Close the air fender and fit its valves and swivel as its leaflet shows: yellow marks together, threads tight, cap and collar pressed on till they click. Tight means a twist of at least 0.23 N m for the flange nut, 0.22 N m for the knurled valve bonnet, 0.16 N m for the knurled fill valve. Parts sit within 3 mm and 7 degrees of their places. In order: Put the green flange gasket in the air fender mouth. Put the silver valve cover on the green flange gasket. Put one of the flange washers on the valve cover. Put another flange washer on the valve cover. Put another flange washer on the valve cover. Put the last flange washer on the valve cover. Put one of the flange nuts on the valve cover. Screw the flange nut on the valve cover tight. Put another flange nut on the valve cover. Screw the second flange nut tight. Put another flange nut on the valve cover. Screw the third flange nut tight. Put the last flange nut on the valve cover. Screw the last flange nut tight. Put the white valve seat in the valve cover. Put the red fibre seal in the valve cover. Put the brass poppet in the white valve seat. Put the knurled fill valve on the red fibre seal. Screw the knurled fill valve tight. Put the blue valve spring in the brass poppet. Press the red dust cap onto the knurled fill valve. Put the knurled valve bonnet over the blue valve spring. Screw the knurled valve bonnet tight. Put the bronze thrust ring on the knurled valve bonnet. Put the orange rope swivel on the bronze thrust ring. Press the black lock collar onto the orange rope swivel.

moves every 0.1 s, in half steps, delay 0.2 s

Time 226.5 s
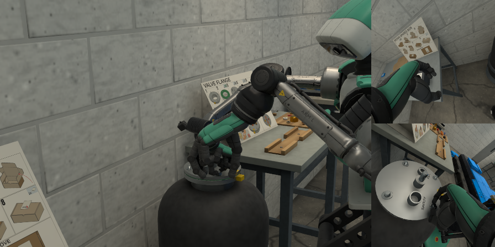C515 R523634592496600505573499568005t514533607i519560610m506545563r490542556l478542551e569560619 L515583467501600501599499484044t515483625i524424625m506423625r490460566l478461560e594577413

R504502499498510500500
R504502499500516500500
R505502497500516500500
R505502497500514500500
hold
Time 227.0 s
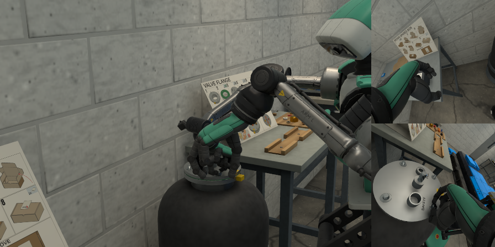C515 R523634592496600505578500563005t513533607i519560610m506545562r490542556l478542551e569561619 L515583467501600501599499484044t515483625i524424625m506423625r490460566l478461560e594577413

hold
R505502497500508498500
R505502497500514498500
R505502497498516500500
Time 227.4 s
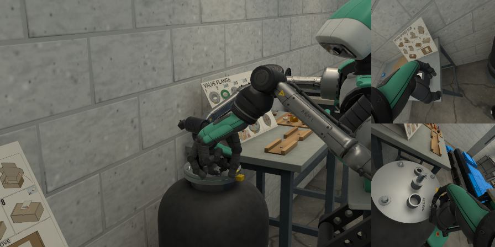C515 R523634593496600505580500560005t513533607i519560610m506545562r490542556l478542551e569561619 L515583467501600501599499484044t515483625i524424625m506423625r490460566l478461560e594577413

R505502497498514500500t511525483r499501500
R505502497500510500500
hold
hold
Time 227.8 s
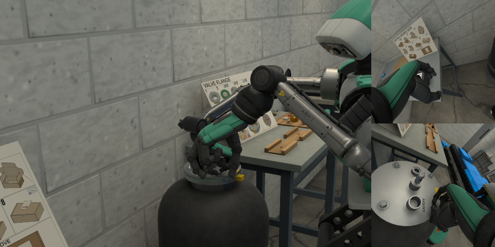C515 R523634593497600505585500552005t512533607i519560610m506545562r490543556l478542551e569562618 L515583467501600501599499484044t515483625i524424625m506423625r490460566l478461560e594577413

R505502495500508500500
R505502495500514500500t513525482
R505502495498516498500
R505502495498516498500
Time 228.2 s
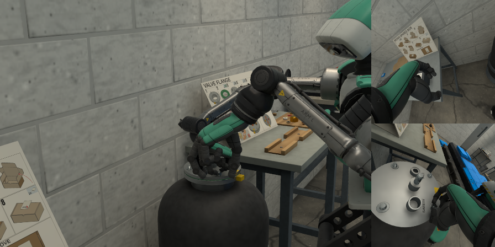C515 R523634593496600506587500549005t512533607i519560610m506545562r489543556l478542551e569562618 L515583467501600501599499484044t515483625i524424625m506423625r490460566l478461560e594577413

hold
Rt498514492i505479485
Ri504480486
R497494485500500502500t496515490i505480486
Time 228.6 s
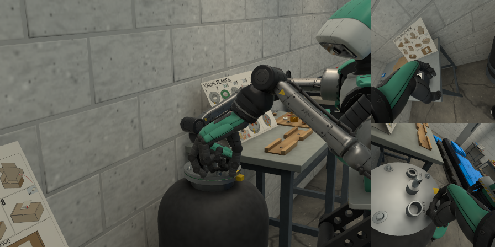C515 R524634594498600506591499542000t525544601i520553605m506545562r489543556l478542551e569564619 L516583468501600500599499484044t515483625i524424625m506423625r490460566l478461560e594577413

R495496485t496515488i505478485
Rt496516487i505477484
Rt498515487
Rt497508494i503485490m500500502r500499502l500499501
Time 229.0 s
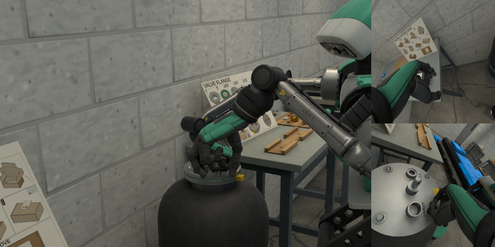C515 R524634594498600506591500541000t525547603i519553606m506545562r489543556l478542551e569563619 L516583467501600500599499484044t515483625i524424625m506423625r490460566l478461560e594577413

Rt495493500i500501497m500499507r501496504l501499502
Rt493482503i498514500m500499510r501498508l501498507
Rt494480504i498516501m500499508r500499507
Rt494483505i498514501m500500505r500500505l500499505
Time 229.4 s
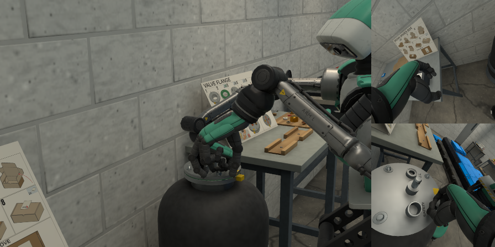C515 R524634594497600506591500541000t524544603i519555607m506544566r490540559l478541553e569563619 L516583467501600500599499484044t515483625i524424625m506423625r490460566l478461560e594577413

Rt492486504i499505501
Rt497496500i499500500m500500502r500500501l500500501
Rt499500499i500498500r500500501l501500501
Rt501503498
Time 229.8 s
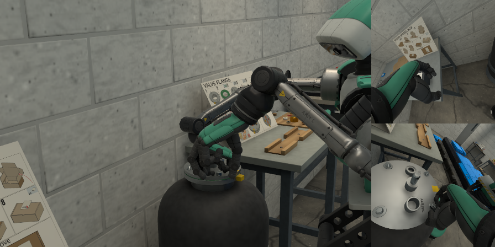C515 R523634592497600506591500542018t517524608i517570608m506544573r490540565l478539559e569564618 L516583466501600501599499484044t515483625i524424625m506423625r490460566l478461560e594577413

hold
R500498500
R500494500
R502484500
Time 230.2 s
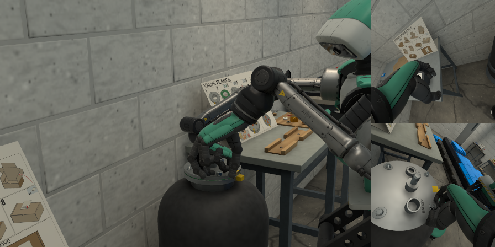C515 R523634592497600506591500542015t517526606i517568608m506544574r490540566l479539559e569564618 L515583467501600501599499484044t515483625i524424625m506423625r490460566l478461560e594577413

R502468500e500470500
R500444500e500450498
R500424502500498500500e504436499
R505416515500486500500e511432508
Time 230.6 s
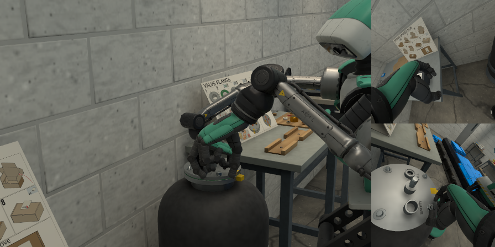C515 R524629592497600506591500542015t517526606i517568608m506544574r490540566l479539559e569561618 L515583467501600501599499484044t515483625i524424625m506423625r490460566l478461560e594577413

R509422535500470500500e522432523
R516450562500444500500e538422536 Le500500500
R524482584500422498500e554418547
R528496593500416498500e565434562
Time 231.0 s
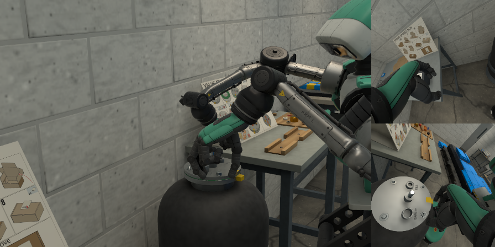C515 R525614597496600505584501555015t517526606i517568608m506544574r490540566l479539559e572547621 L515583466501600501599499484044t515483625i524424625m506423625r490460566l478461560e594577413

R527500589500420498500e569464573
R520500571500434500500e565490572
R515500550500452500500
R507500526502474500500
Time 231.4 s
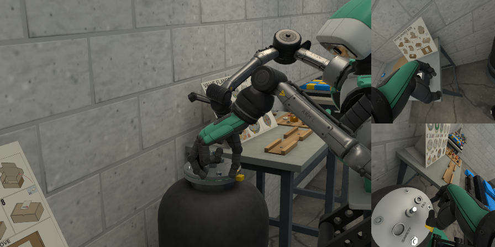C515 R530613615494600502540500592015t517526606i517568608m506544574r490540566l479539559e584534633 L516583467501600501599499484044t515483625i524424625m506423625r490460566l478461560e594577413

hold
hold
hold
hold
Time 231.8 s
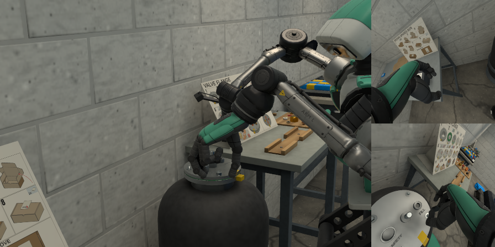C515 R532613619494600502524500597015t517526606i517568608m506544574r490540566l479539559e592534640 L516583467501600501599499484044t515483625i524424625m506423625r490460566l478461560e594578413

B500498499
B499493497
B499487495
B498481493
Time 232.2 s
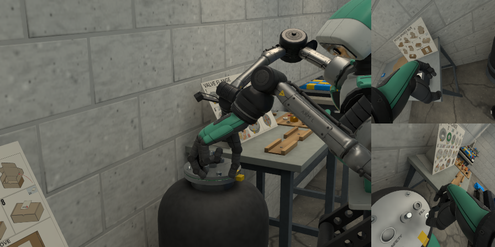C515 R532613620494600502525499597015t517526606i517568608m506544574r490540566l479539559e591534640 L515583467501600501599499484044t515483625i524424625m506423625r490460566l478461560e594578414

B498476490
B497471488
B497466486
B496461485
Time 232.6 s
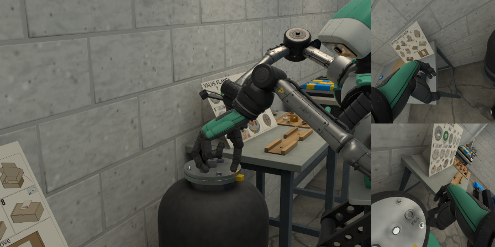C515 R538613630494600502527499596015t517526606i517568608m506544574r490540566l479539559e597534647 L518583478501600501598499482044t515483625i524424625m506423625r490460566l478461560e594578421

B496457483
B495453481
B494449479
R502500502 B494445478
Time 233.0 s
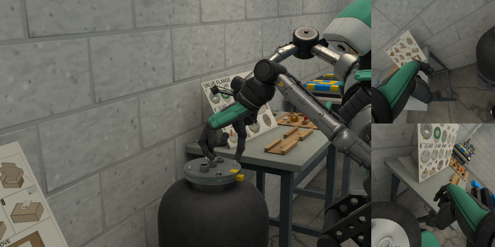C515 R549613649494600503531499595015t517526606i517568608m506544574r490540566l479539559e608534663 L522583498502600501597499477044t515483625i524424625m506423625r490460566l478461560e596578437

B494442477
B493439475
B493437474
B493436474
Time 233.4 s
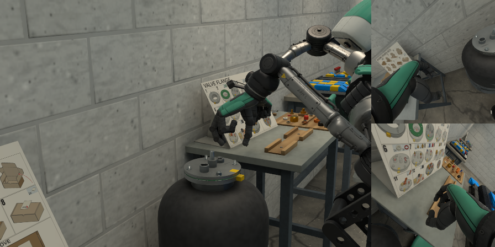C515 R567613675494600503537500593015t517526606i517568608m506544574r490540566l479539559e626534684 L530583525502600501596499471044t515483625i524424625m506423625r490460566l478461560e600578459

B493435474
B492433473
B492433473
B492433473
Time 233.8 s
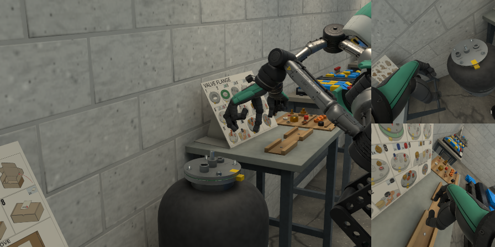C515 R590613703494600503544500590015t517526606i517568608m506544574r490540566l479539559e649534708 L542583557502600500593499464044t515483625i524424625m506423625r490460566l478461560e606578485

B493434473
B493434473
B493436474
B493438475
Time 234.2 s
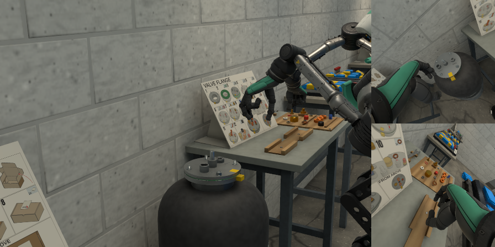C515 R616613731494600504551500586015t517526606i517568608m506544574r490540566l479539559e675534730 L556583589501600500590499456044t515483625i524424625m506423625r490460566l478461560e615578512

B494441476
B494443477
B494446478
B494450480
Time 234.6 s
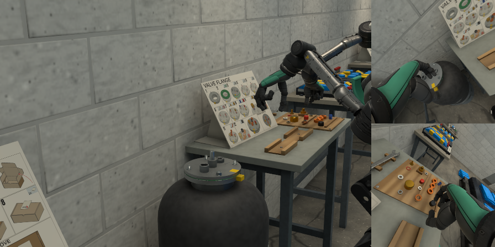C515 R641613754495600504557500582015t517526606i517568608m506544574r490540566l479539559e701534750 L572583617501600500587499450044t515483625i524424625m506423625r490460566l478461560e625578537

B495454482
B496458483
B497463485
B497468487
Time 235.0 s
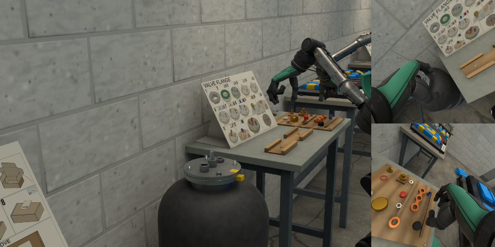C515 R663613772495600504562500579015t517526606i517568608m506544574r490540566l479539559e723534764 L586583639501600500584499445044t515483625i524424625m506423625r490460566l478461560e634578556

B497473489
B498478491
B499483493
B499489495
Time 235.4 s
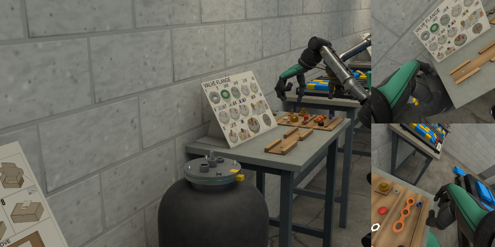C515 R677613782495600504565500576015t517526606i517568608m506544574r490540566l479539559e738534773 L595583652501600500582499442044t515483625i524424625m506423625r490460566l478461560e641578568

B499495498
hold
hold
hold
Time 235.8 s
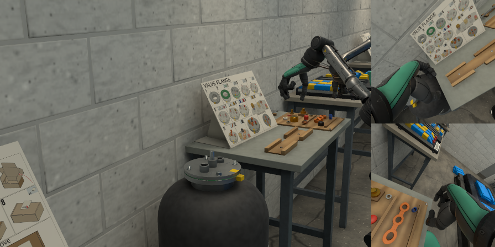C515 R681613785495600504566500576015t517526606i517568608m506544574r490540566l479539559e743534776 L598583656501600500581499441044t515483625i524424625m506423625r490460566l478461560e644578573

hold
R487510514t500498500
R470518527498500498500t500499500
R451530541496498497500
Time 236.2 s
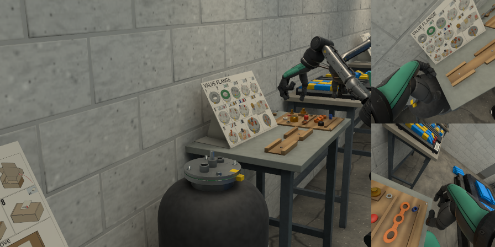C515 R681613785495600505566500576015t517526606i517568608m506544574r490540566l479539559e743534776 L598583655502600500581499441044t515483625i524424625m506423625r490460566l478461560e644578573

R437538551496498497500t500501500
R429544559498498498500
R429544559498498498500
R438538553498498498500
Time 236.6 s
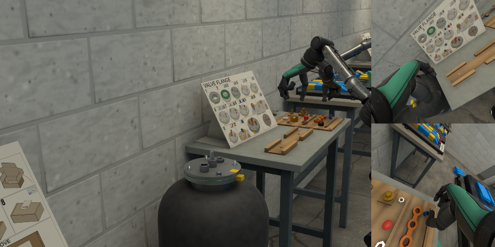C515 R670620794498600502565500576015t517526606i517568608m506544574r490540566l479539559e735539775 L598583655501600500581499441044t515483625i524424625m506423625r490460566l478461560e644578573

R451528541498498500500
R468518526
R480512516
R490506510
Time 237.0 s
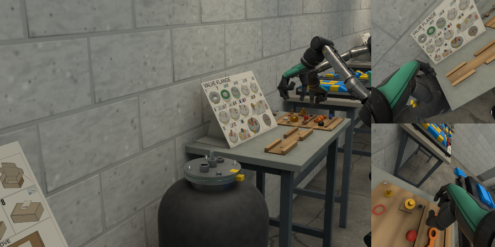C515 R659627804500600500564500577015t517526606i517568608m506544574r490540566l479539559e722549772 L598583655501600500581499441044t515483625i524424625m506423625r490460566l478461560e644578573

R495502505
R498500502500500500500
R498500502
hold
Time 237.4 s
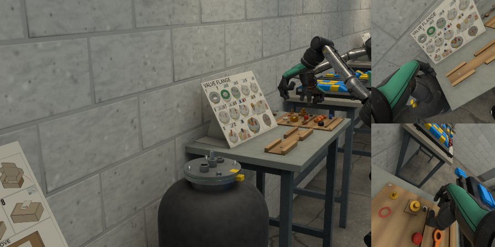C515 R657628806499600500564500577015t517526606i517568608m506544574r490540566l479539559e719552770 L598583655502600500581499441044t515483625i524424625m506423625r490460566l478461560e644578573

hold
hold
R500518500500492500500
R500536500500484500500
R500548500500484500500
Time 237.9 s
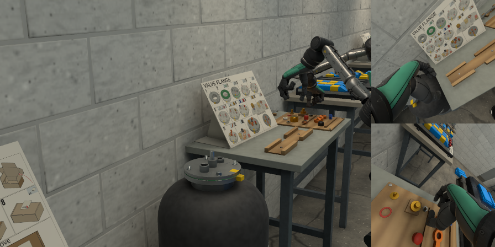C515 R656628806500600500564500577015t517526606i517568608m506544574r490540566l479539559e719552770 L598583655502600500581499441044t515483625i524424625m506423625r490460566l478461560e644578573

R498546500502488500500e503532507
R498538500
R500526500
R500512500
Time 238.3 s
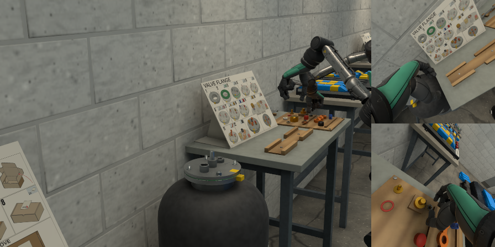C515 R656637806500600500556500583015t517526606i517568608m506544574r490540566l479539559e719556771 L598583655502600500581499441044t515483625i524424625m506423625r490460566l478461560e644578573

hold
hold
hold
Rt501505500i501495500
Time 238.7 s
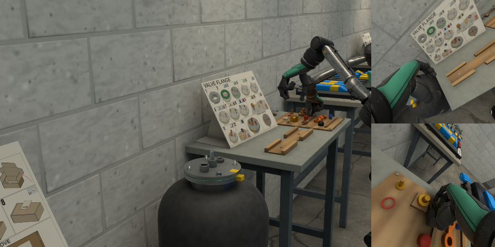C515 R656640806500600501556500583015t517526606i517568608m506544574r490540566l479539559e719559771 L598583655502600500581499441044t515483625i524424625m506423625r490460566l478461560e644578573

hold
Ri501495500
Rt500502500i500495500
Ri500495500
Rt500501500i501495500
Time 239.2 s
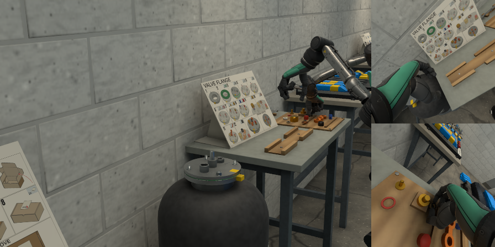C515 R656640806500600501556500583008t518530606i518564608m506544574r490540566l479539559e719559771 L598583655502600500581499441044t515483625i524424625m506423625r490460566l478461560e644578573

Rt500499499i500499499
Rt500502498i500498498m500500498r500500498l500500499
Rt500505497i500496497m500500497r500500497l500500497
Rm500500497
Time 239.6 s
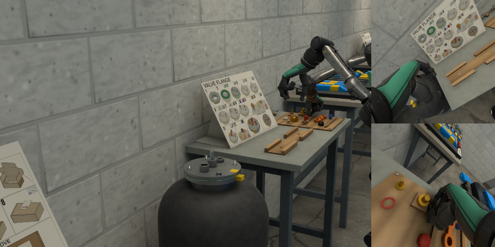C515 R656640806500600501556500583006t517530606i518560608m506544574r490540566l479539559e719559771 L598583655502600500581499441044t515483625i524424625m506423625r490460566l478461560e644578573

Rt501505498i501494498m500500497r500500497
Rm500500497r500500497l501500498
R502494500m500500497l501501498
R502482500i501493497m500500497r500500497l501501498
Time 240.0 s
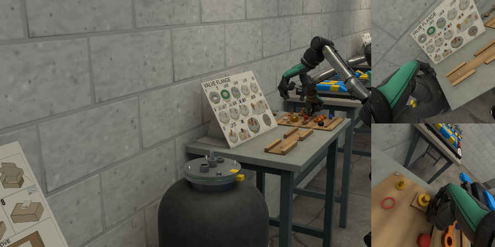C515 R656640806500600501556500583005t518532606i518560608m506544571r490540563l479539557e719559771 L598583655502600500581499441044t515483625i524424625m506423625r490460566l478461560e644578573

R500464500500498500500t500502499i501495498m500500497r500500497l500500498
R500444500t500501499i501497498m500500497r500501497l500500498
R511436494500480500500m500501498r500501499l499501499
R530436484500452500500m500501500r499502500l500501500
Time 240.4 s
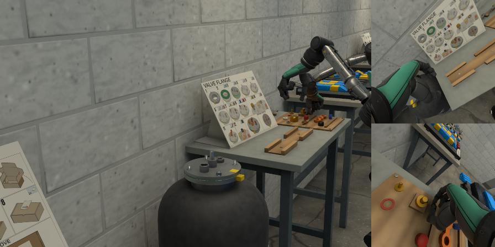C515 R656637806500600501555500583005t518532606i518560608m506544567r490540560l479540554e720557771 L598583655502600500581499441044t515483625i524424625m506423625r490460566l478461560e644578573

R546448474498428500500m500500501
R553462472498416500500t500502499i500496499
R555474468498410500500t500503498i500495498m500500499r500501499l500500499e632478532
R554476466498408500500m500501498r500501498e644500527
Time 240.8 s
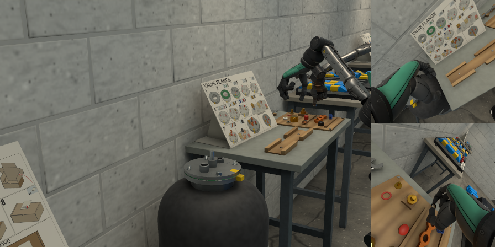C515 R661624803499600501528499596005t518532606i519560608m506544566r490542559l479541553e734545777 L597583655502600500581499441044t515483625i524424625m506423625r490460566l478461560e644578573

R554474466498410500500t500504497i501494497l500500498e644518516
R553474468498410502500t500505497m500500498r500501498l500501499e642532504
R553474470498412502500l500501499
R551478471498416502500m500500499
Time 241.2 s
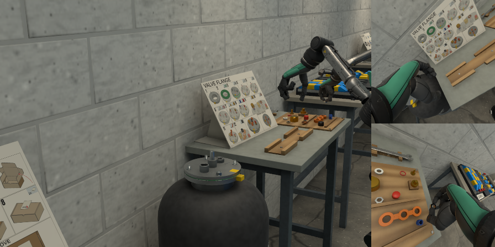C515 R672619796500600500464500593005t518532607i518560608m506545564r490543557l478541552e762544782 L598583655502600500581499441044t515483625i524424625m506423625r490460566l478461560e644578573

R544480474500428502500e594544480
R532484482500444500500
R520492490498464500500
R509496496498482500500t500504498
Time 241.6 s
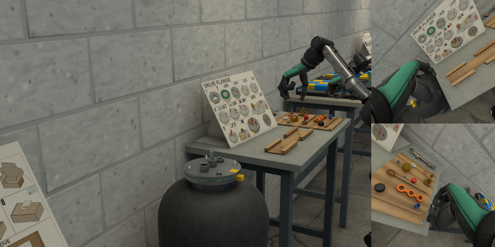C515 R682614790499600500418499558005t518532606i518560608m506545563r490543556l478542551e787551778 L598583655502600500581499441044t515483625i524424625m506423625r490460566l478461560e644577573

Rt500503498i501495498
Rt500501499i501497499
Rm500500502r500499501l501499501
Rm500499503r500499502l501499502
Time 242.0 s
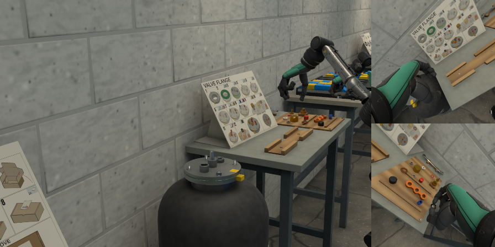C515 R685613788499600500410499543005t518532607i518560608m506545563r490543556l478542551e792554777 L598583655502600500581499441044t515483625i524424625m506423625r490460566l478461560e644577573

hold
R502500502
hold
hold
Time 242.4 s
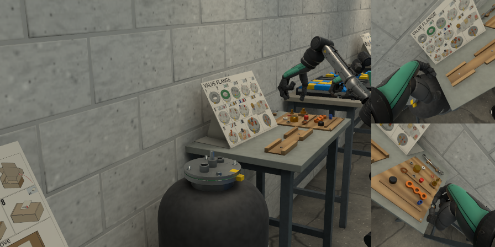C515 R685613788499600500410499543005t518532607i519560608m506544566r490542558l479541553e792554777 L598583655502600500581499441044t515483625i524424625m506423625r490460566l478461560e644577573

R500500500
Ri500497499m500500501r500499501l500499501
hold
B500503501
B501508503
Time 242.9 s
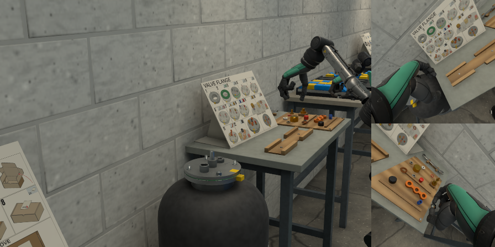C515 R685613789499600500410499543005t518532607i519560608m506544566r490542558l478541553e792554777 L598583655502600500581499441044t515483625i524424625m506423625r490460566l478461560e644577573

B502514505
B502519508
B503525510
B503531512
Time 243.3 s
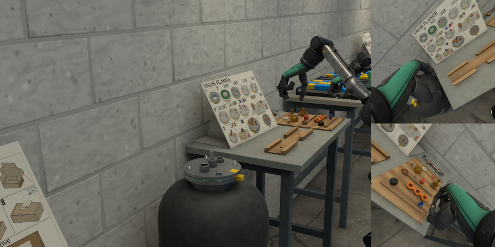C515 R682613787499600499410499543005t518532607i518560608m506544567r490541559l478540554e789554775 L596583653501600500581499442044t515483625i524424625m506423625r490460566l478461560e642577570

B504536514
B504541517
B505546519
B505550520
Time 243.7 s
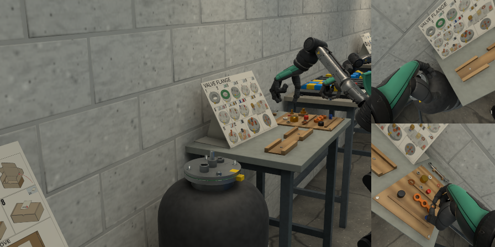C515 R668613778499600499408499539005t518532607i518560608m506544567r490541559l478540554e775554770 L587583641501600500583499445044t515483625i524424625m506423625r490460566l478461560e636577560

B505554521
B505558523
B506561525
B507563526
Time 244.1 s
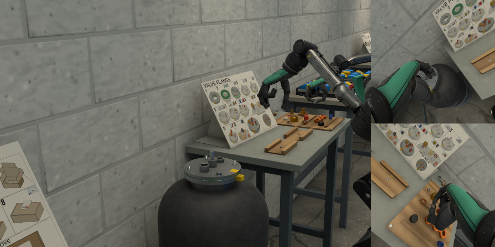C515 R646613761499600499406500534005t518532607i518560608m506544567r490541559l478540554e753554759 L572583620501600500586499450044t515483625i524424625m506423625r490460566l478461560e626577542

B506566526
B506568527
B506569528
B507570528
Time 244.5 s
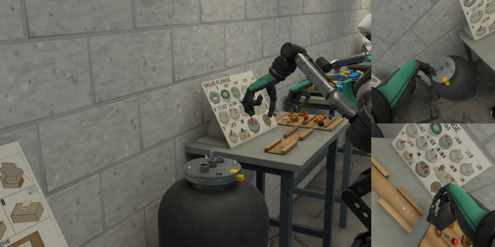C515 R619613738499600499404500527005t518532607i518560608m506544567r490541559l478540554e726554744 L555583592502600500590499456044t515483625i524424625m506423625r490460566l478461560e615577518

B507571528
B507570528
B506569528
B506568527
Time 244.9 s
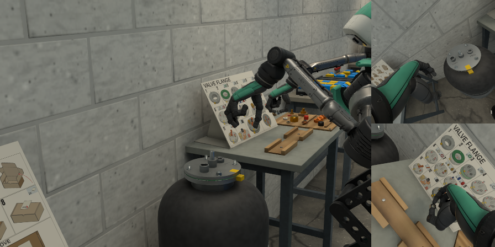C515 R591613710499600499402500519005t518532607i518560608m506544567r490541559l478540554e697554725 L540583559501600500593499464044t515483625i524424625m506423625r490460566l478461560e605577491

B506567527
B506564526
B506561525
B506558523
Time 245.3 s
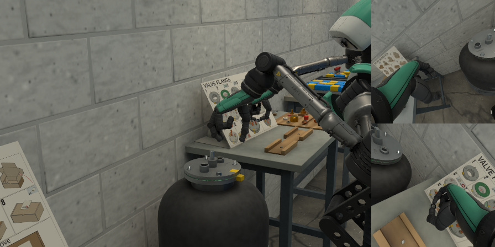C515 R566613681499600499401500512005t518532607i518560608m506544567r490541559l478540554e671554704 L527583526501600501596499471044t515483625i524424625m506423625r490460566l478461560e597577463

B506555522
B505551520
B505547518
B504542517
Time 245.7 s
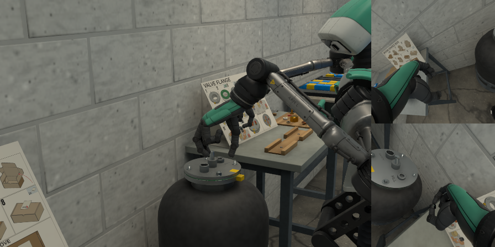C515 R546613654500600499400500505005t518532607i518560608m506544567r490541559l478540554e649554685 L517583497502600501597499478044t515483625i524424625m506423625r490460566l478461560e592577439

B504537515
B503531513
B503526510
B502520508
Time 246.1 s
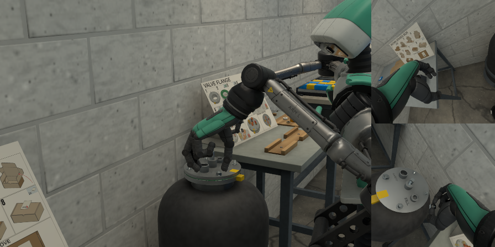C515 R532613633500600500400500500005t518532607i518560608m506544567r490541559l478540554e634554669 L512584475502600501598499483044t515483625i524424625m506423625r490460566l478461560e590577421

B502515506
B501509504
hold
hold
